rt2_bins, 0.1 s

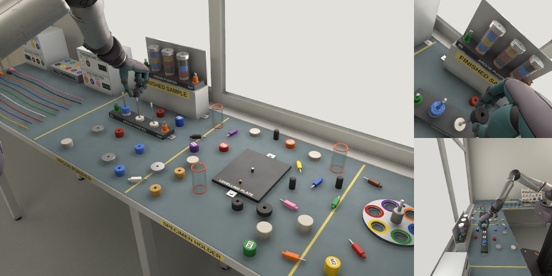R 603 224 133, -1 1 -100, 97 22 0, 22, tips 14 27 124, 24 64 126, 6 65 125, -10 43 56, -22 42 51. Base. Camera 103 -806 665, 51 66 -55, 78 -63 -4

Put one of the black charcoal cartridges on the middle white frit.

0 128 128 126 128 128 128 236 128 128 128 128 128 128 128 128 128 128 128 128 128 128 128 128 128 128
